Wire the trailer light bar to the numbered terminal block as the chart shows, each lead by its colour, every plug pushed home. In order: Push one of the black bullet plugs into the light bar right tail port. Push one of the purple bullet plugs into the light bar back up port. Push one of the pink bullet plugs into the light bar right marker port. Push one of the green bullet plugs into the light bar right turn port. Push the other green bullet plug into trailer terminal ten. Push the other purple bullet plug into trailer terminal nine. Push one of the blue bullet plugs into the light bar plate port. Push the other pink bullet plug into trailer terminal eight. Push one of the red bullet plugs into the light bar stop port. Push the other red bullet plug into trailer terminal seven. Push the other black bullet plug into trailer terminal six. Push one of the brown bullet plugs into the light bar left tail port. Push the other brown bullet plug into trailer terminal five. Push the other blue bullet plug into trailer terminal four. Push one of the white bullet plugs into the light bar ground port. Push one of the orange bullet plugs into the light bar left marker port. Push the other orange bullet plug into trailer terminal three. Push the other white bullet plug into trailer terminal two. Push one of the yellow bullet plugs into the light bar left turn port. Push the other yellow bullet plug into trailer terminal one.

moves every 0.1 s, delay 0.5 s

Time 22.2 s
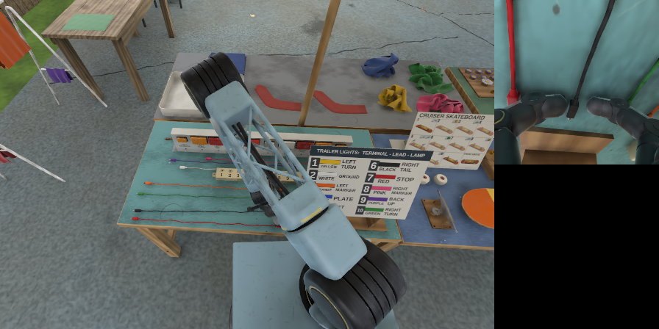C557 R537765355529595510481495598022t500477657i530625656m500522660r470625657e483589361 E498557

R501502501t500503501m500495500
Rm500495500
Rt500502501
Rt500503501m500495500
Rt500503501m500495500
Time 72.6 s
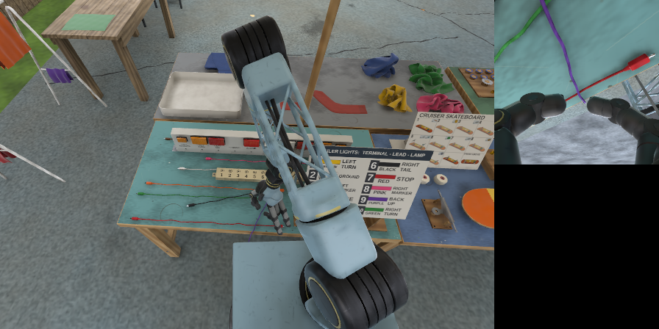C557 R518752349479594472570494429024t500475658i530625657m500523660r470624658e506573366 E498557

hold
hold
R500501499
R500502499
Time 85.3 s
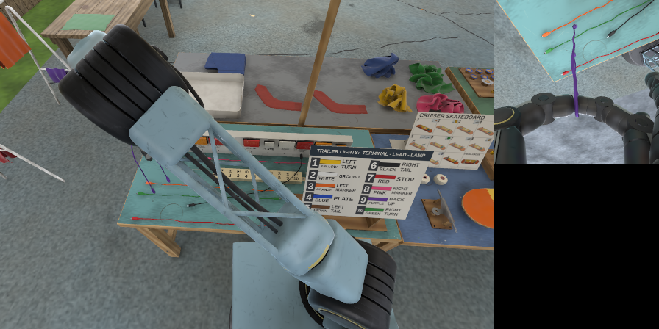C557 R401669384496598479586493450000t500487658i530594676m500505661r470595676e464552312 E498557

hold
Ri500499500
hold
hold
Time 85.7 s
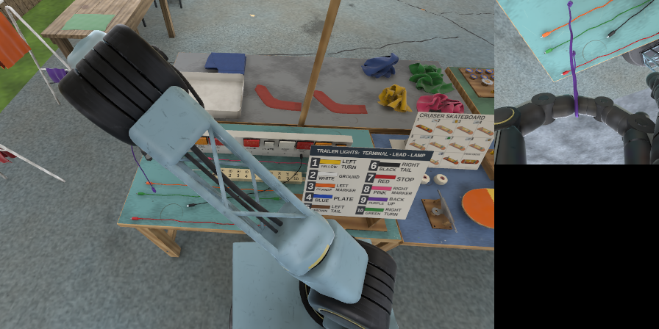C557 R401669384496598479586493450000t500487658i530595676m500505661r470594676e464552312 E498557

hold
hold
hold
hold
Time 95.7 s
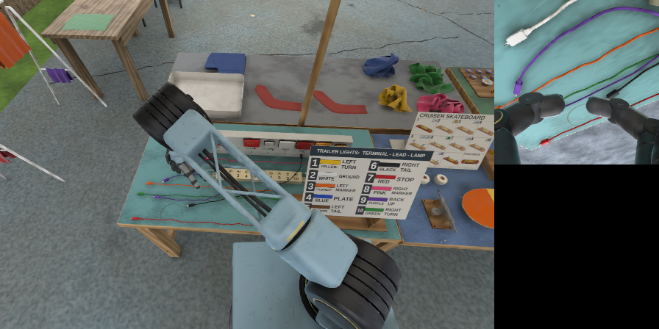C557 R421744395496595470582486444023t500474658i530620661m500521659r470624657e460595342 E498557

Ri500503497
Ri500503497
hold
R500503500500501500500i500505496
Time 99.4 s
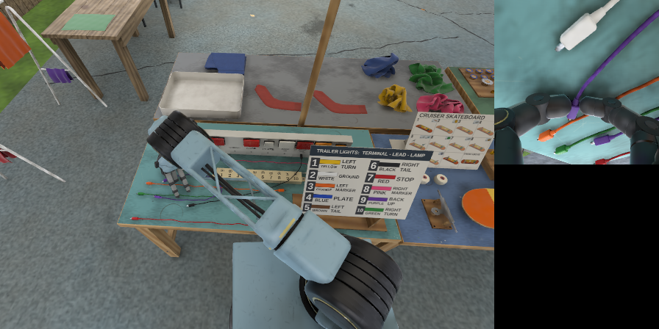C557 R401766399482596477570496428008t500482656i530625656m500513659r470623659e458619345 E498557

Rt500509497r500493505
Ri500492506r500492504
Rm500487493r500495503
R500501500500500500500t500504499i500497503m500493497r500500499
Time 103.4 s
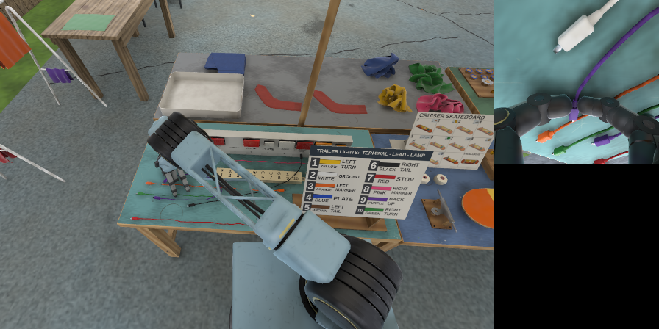C557 R402765399483596476570494428005t500483657i530621660m500511660r470601674e458619345 E498557

R509457499t500509496i500492506m500485492
R518445498t500506497i500492505m500490494r500499500
R526436499t500505498i500492505m500491496
R534438497t500506497i500492505m500490494r500499500
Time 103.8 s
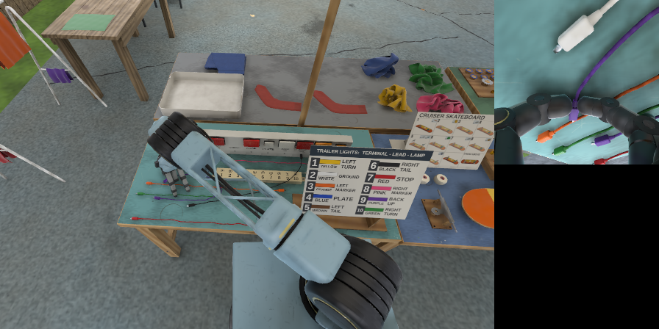C557 R402765399483596476570494428005t500483657i530621660m500511660r470601674e458619345 E498557

R545446497t500507496i500492505m500488493r500497501
R554455497t500508495i500492505m500487492
R563466497499500499500t500509495i500493503m500486491r500497501
R567473497i500496502
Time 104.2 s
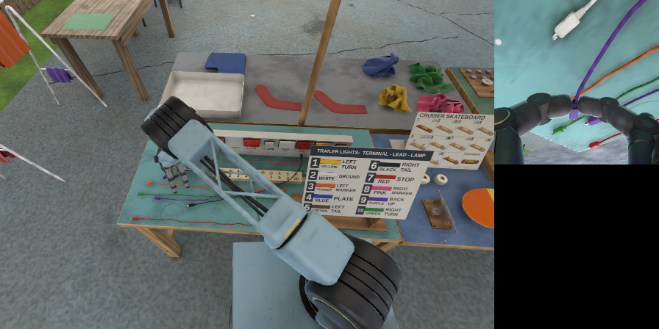C557 R405751399482596477570496428004t500483657i530611667m500511660r470599675e459603344 E498557

R570479497t500510495i500497501m500485491e529466504
R571481498i500497501
R571483499
R571485501499502499500
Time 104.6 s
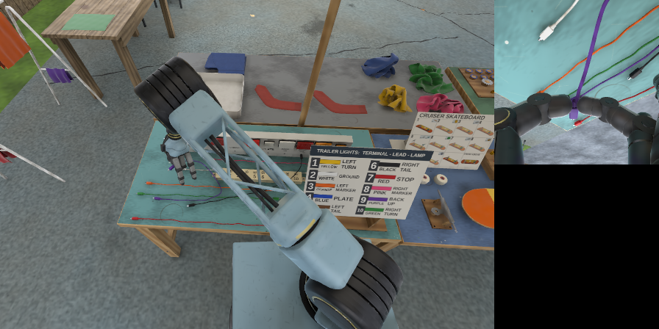C557 R422729398481596478569497428004t500483658i530602673m500510660r470596676e468578342 E498557

R572488502498510499500
R573491504498519499500
R573494506497528499500t500509495m500486492
R571497508497535500500m500485491
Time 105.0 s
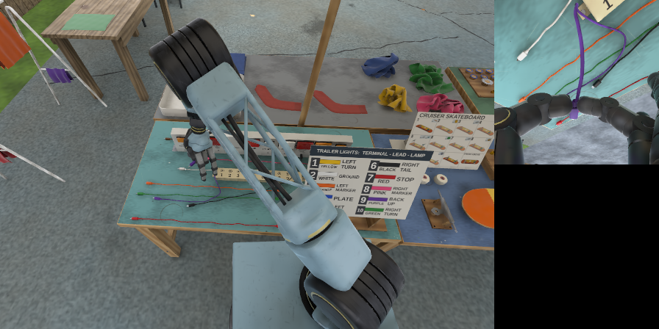C557 R448720396481596477569497428004t500483658i530596676m500511660r470595676e480562343 E498557

R567500509497539500500t500510494m500484490
R564502510497540500500e532494512
R560503510497540500500e530497511
R557504510497540501500e531498511
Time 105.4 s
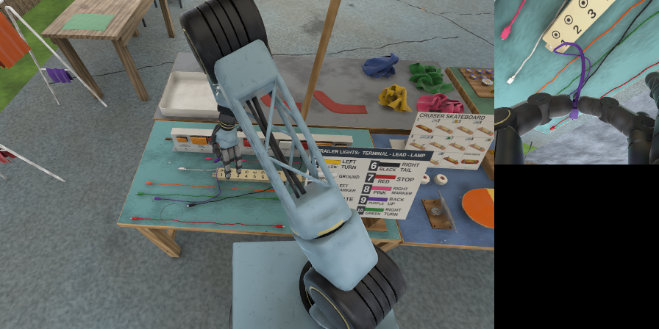C557 R477715397479595479559495420004t500483658i530594676m500511660r470595676e495553347 E498557

R555505511498540501500e531499511
R554507512499541501500e530501512
R551511515499541502500e529506514
R549516517499541502500e527511516
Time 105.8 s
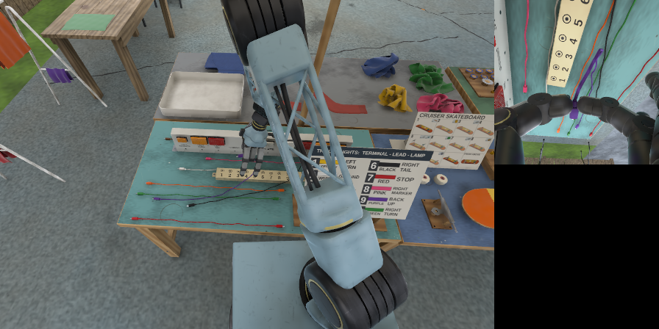C557 R503714401470595489512492401004t500483658i530594676m500511660r470595676e509549352 E498557

R546524519499540502500e525519520
R540533519500540502500e521526523
R529544515501537502500e513535526
R519551512501535502500e503542526
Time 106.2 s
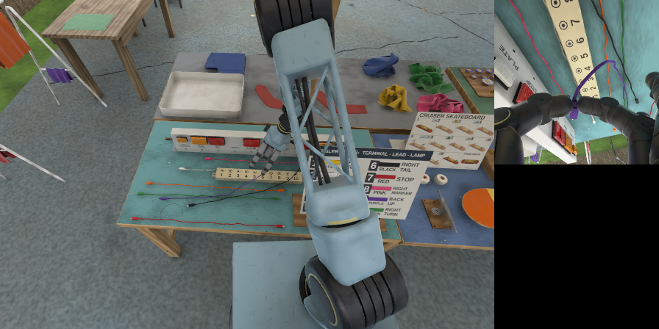C557 R525717406466594504457488411004t500483658i530594676m500511660r470595676e522549357 E498557

R511557510501532502500e492550527
R507561510501529501500e484558526
R504557510501521500500e484556522
R501547511501511500500e488547516
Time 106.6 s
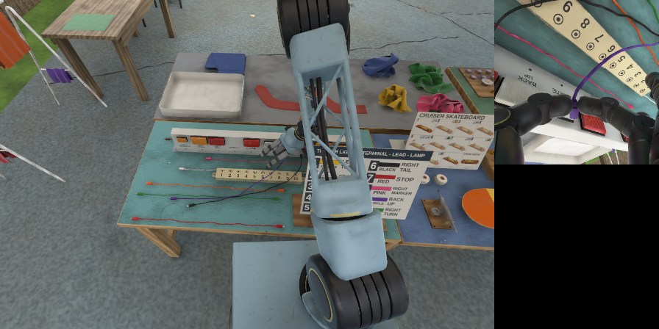C557 R544726413471593520416485448004t500483658i530594676m500511660r470595676e532555365 E498557

R499529509
hold
hold
Rt500507496i500499500m500489493r500499500
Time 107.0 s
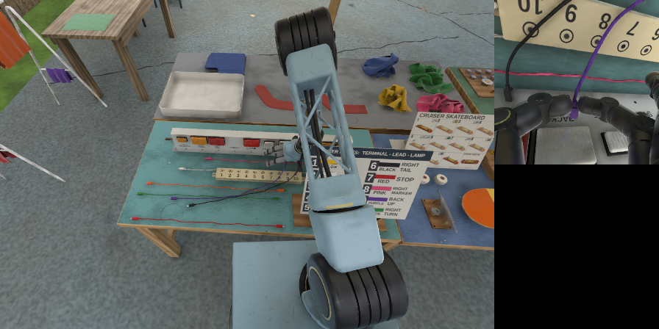C557 R550748418480593532402482491004t500483658i530594676m500511660r470595676e532574375 E498557

R499500500501500500500t500505498m500492496
hold
Ri500501500
Rt500505497r500501500
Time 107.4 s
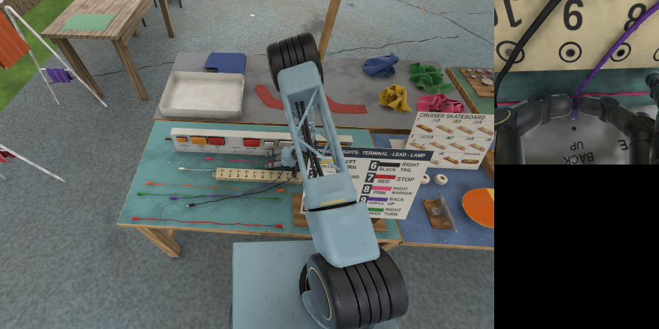C557 R551761421483592534402482501004t500483658i530594676m500511660r470595676e530587380 E498557

R501497502500501500500
R501495504501502501500
R501492505501503501500
R501493505
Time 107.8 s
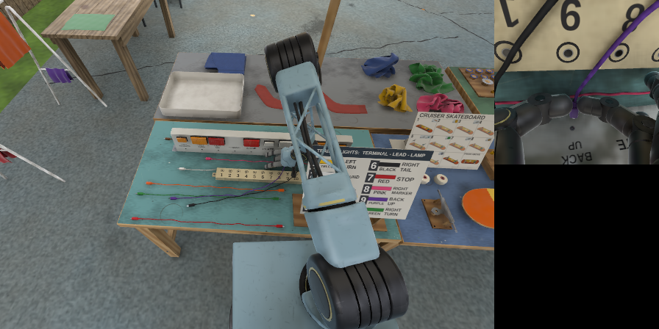C557 R551761421483592535402482501004t500483658i530593676m500511660r470594676e529587380 E498557

R500496506
R500500505
R499502505
R500502505
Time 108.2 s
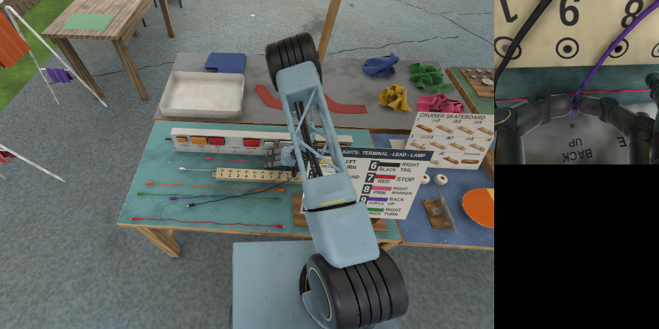C557 R551760422484592536402482502004t500483658i530595676m500511660r470595676e529586380 E498557

hold
hold
Rt500507496m500490494
Rm500489494
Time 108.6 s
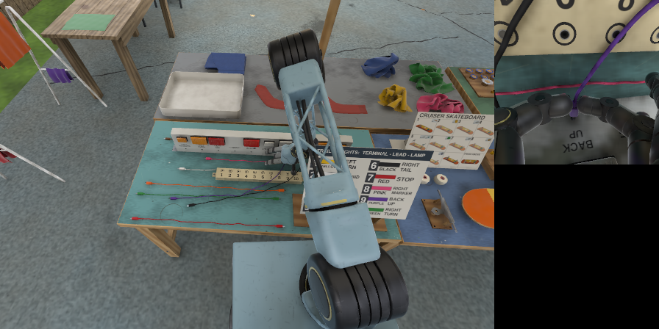C557 R551758424484592536402481503004t500483658i530595676m500511660r470595676e530585379 E498557

Rt500509495m500486492
R500499499501501501500t500510494m500485491
R500498497
R501496497t500509495m500487492
R502496499t500506496i500499500m500491495r500499500
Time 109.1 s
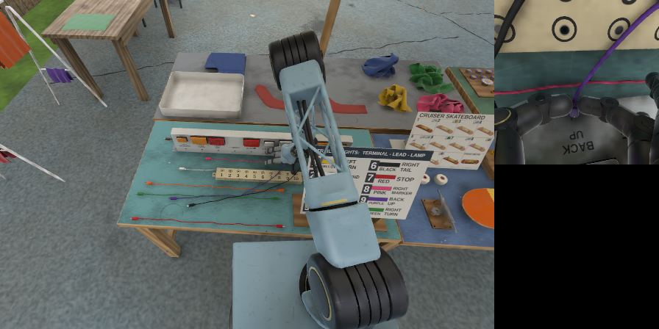C557 R551759425484592536402481503004t500483658i530595676m500511660r470595676e531586380 E498557

R502498501t500505497m500493496
R501500502
R500501503i500501500
Rr500501500
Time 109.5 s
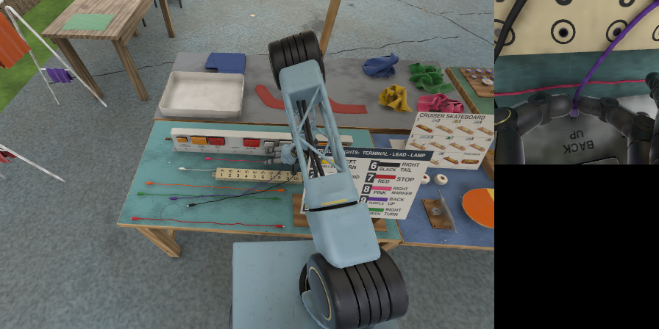C557 R551758424483591537402480504004t500483658i530595676m500511660r470595676e531586380 E498557

R500501502
hold
R500500501m500492496
Rt500506496m500490494
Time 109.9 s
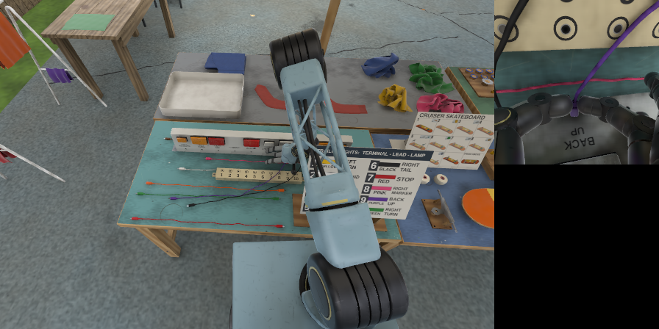C557 R551757425483591537402480504004t500483658i530593676m500511661r470594676e531585379 E498557

Rt500507496m500489494
R500500502t500509495m500487492
R500501504t500510494m500485491
R500502506
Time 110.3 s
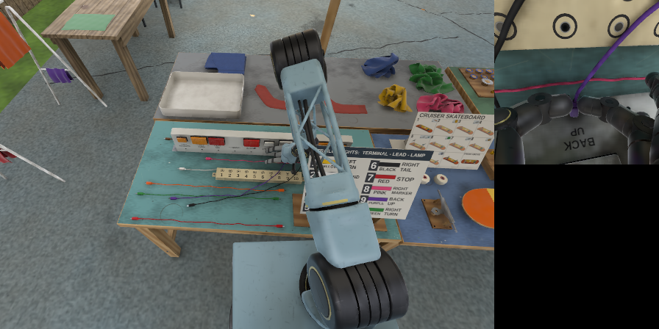C557 R551758425483591537402480504004t500483658i530595676m500511661r470595676e532585380 E498557

R500501506
R500501506
R500500506
R500501507500499500500
R500502507501496499500
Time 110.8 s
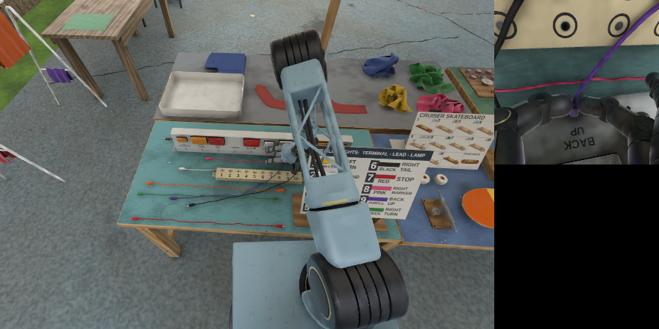C557 R551758426483591537402481504004t500483658i530595676m500511661r470595676e532585380 E498557

R500503506501494499500
R499503506501492500500
R499502506501493500500
hold
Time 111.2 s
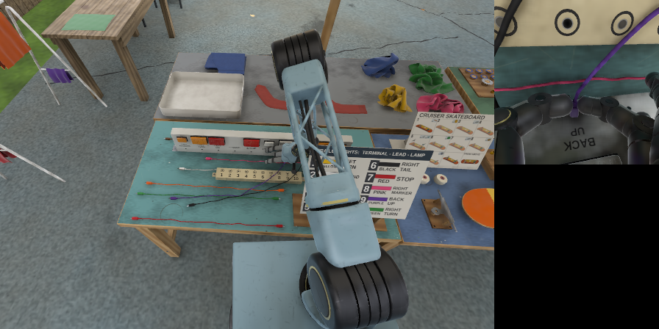C557 R552758427483591537402480503004t500483658i530595676m500511661r470595676e533586380 E498557

R497501506
R497501507
hold
hold
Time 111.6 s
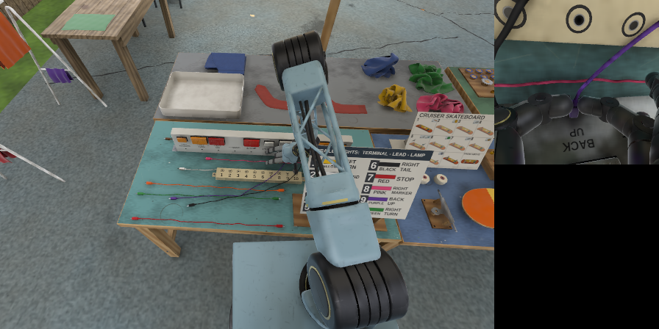C557 R552759427480591537402481494004t500483658i530595676m500511661r470595676e534587381 E498557

hold
hold
R499500500500496500500t500508496m500488493
R498501500500493500500t500503499m500496498
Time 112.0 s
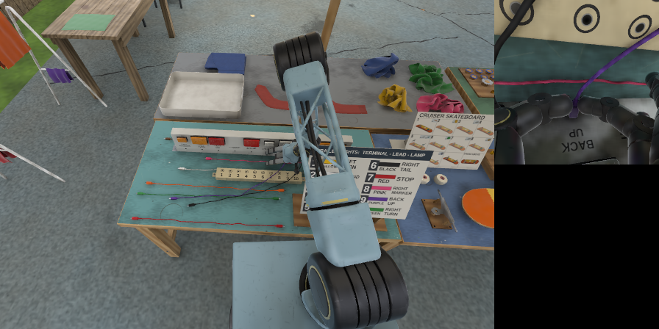C557 R552759427480591537402481491004t500483658i530595676m500511661r470595676e534587381 E498557

R498501500500494500500t500499500m500500499
R498501500500497501500m500501500
Rt500499500
Rt500499500m500501500
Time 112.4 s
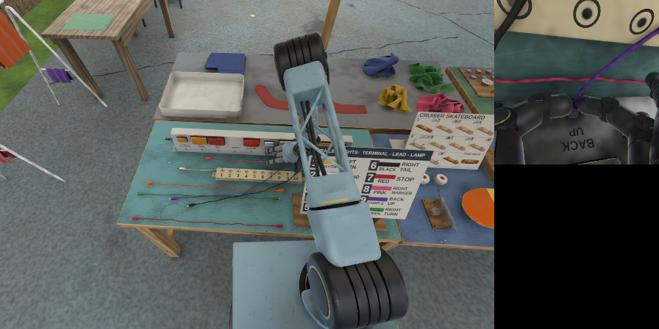C557 R552759428479591537402481491004t500483658i530595676m500511661r470595676e534587381 E498557

Rt500496500m500503500
Rt500492500i500510495m500510500r500510495
Rt500491500i500519490m500510500r500517491
Rt500495500i500520489r500519488
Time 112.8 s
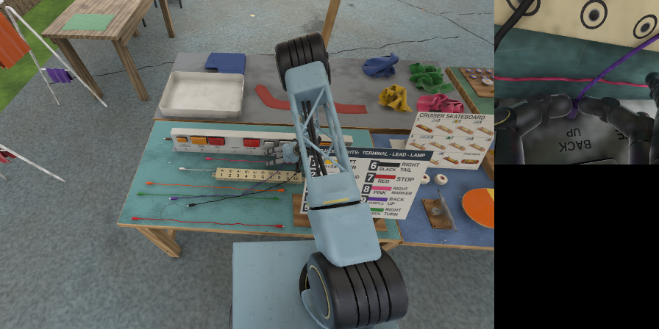C557 R551759428477590536403481485006t500482658i530595676m500512661r470595676e535587381 E498557

R501500499t500499500i500515490m500503500r500516489
R500500498t500502500i500511491m500500499r500514490
Ri500509492r500509493
Rt500501500i500508493r500506495
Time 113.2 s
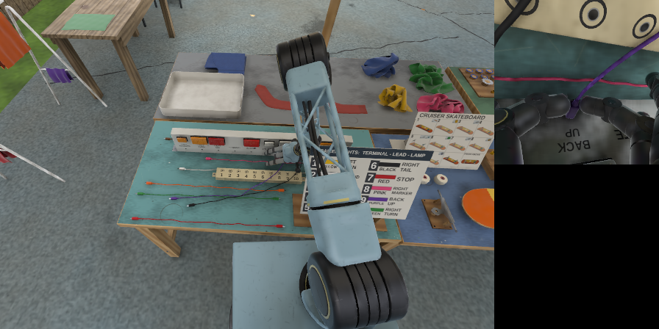C557 R551759428476590536403481485013t500479658i530596676m500515661r470596676e536587381 E498557

Ri500505496
Ri500505496r500503497
Rr500505496
hold
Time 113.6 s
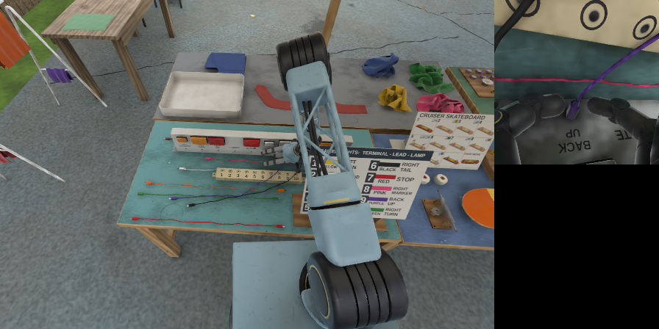C557 R551759427476590536403481485024t500475658i530617664m500522661r470619662e536588381 E498557

hold
R504487496i500502498r500501499
R506473491500499499500
R502458486501493498500e497461485
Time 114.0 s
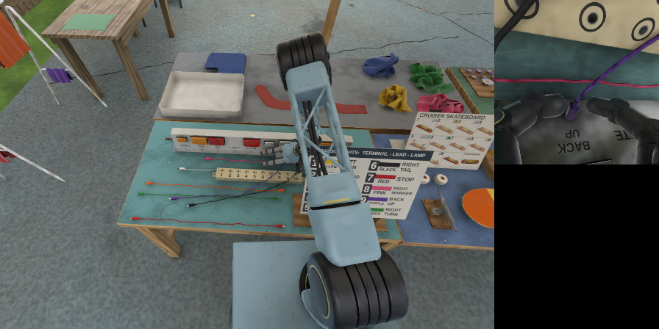C557 R551759427476590536403481485023t500476658i530623659m500522660r470621660e536587381 E498557

R491454480502484497500e489458481
R472462472503468496500e482466481
R458476465504456496500i500503497e477479485
R457489467504454497500e478491491
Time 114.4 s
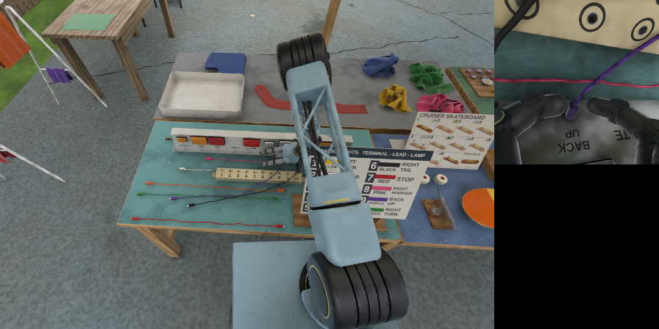C557 R551758427476590536403481485023t500476658i530623659m500522660r470625657e536586380 E498557

R465494474504459498500
R471497479504463498500
R472496480505464499500e486499496
R471496481506463500500e485500496
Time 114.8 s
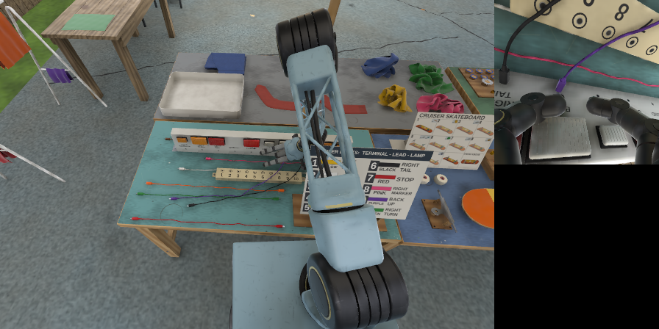C557 R548741419472590533408485463023t500476658i530623659m500522660r470625657e532571374 E498557

R470496483507462501500e487501496
R471496484507461502500e487501496
R471495485508461502500e487501496
R470495487509460503500e486501496
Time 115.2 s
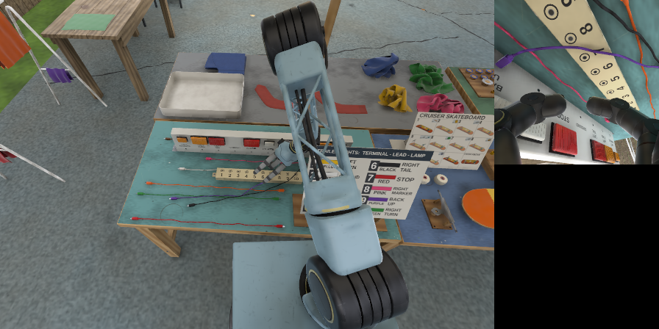C557 R533738407461590519443493418023t500476658i530622659m500522660r470625657e525568371 E498557

R469495490510459504500e487502497
R469496492510459504500e486502496
R469495493510459505500e485501495
R468495495510459505500e484502495
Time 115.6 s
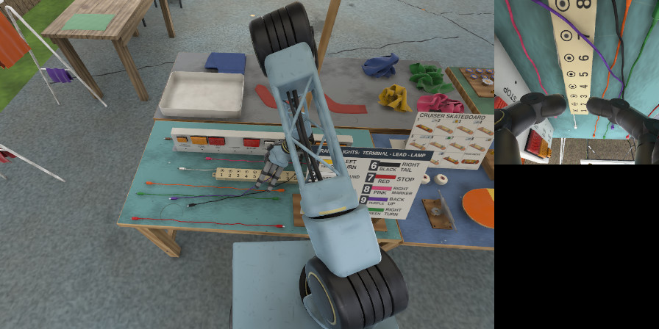C557 R522736400454589505492502400023t500476658i530622659m500522660r470625657e519568369 E498557

R467495498511458506500e484502495
R466495500512458506500e483503494
R465496500512458507500e482503493
R465495503511458507500
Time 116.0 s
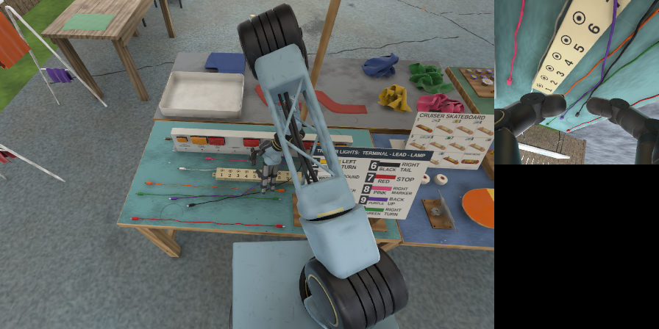C557 R510734395451587490547516413023t500476658i530622659m500522660r470625657e513568367 E498557

R465495505511459507500
R465495508511459506500
R464495507512459507500
R464494507511461506500e479504491
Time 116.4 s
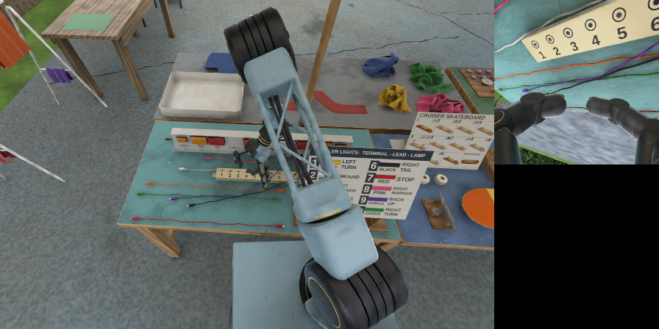C557 R497732394455586475584532457023t500476658i530622659m500522660r470625657e507569365 E498557

R464494507509463506500e478505490
R465494508509465505500
R463495509509464505500
R454493510511460504500
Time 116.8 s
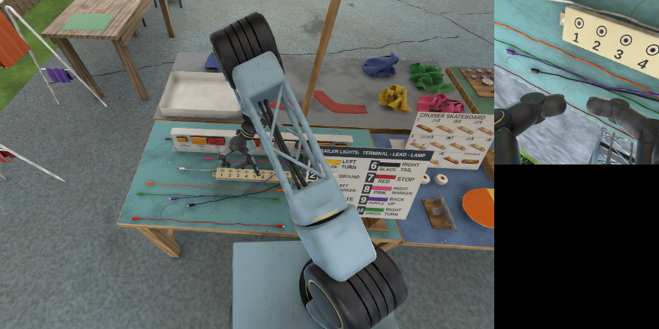C557 R483730395464587465589543516023t500476658i530622659m500522660r470625657e500570362 E498557

R447492511512457502500
R460494507509470501500
hold
R502500501
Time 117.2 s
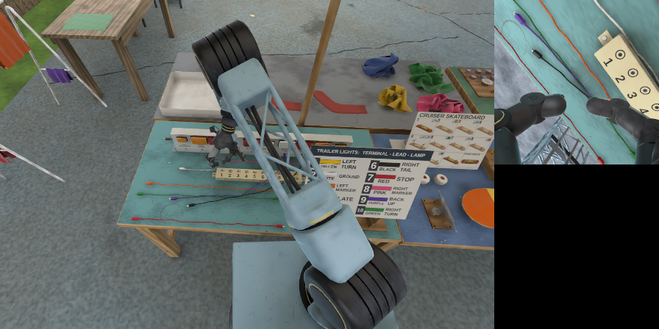C557 R469728398477589461563544564023t500476658i530622659m500522660r470625657e492572358 E498557

hold
hold
R499523502e494519506
R500546506
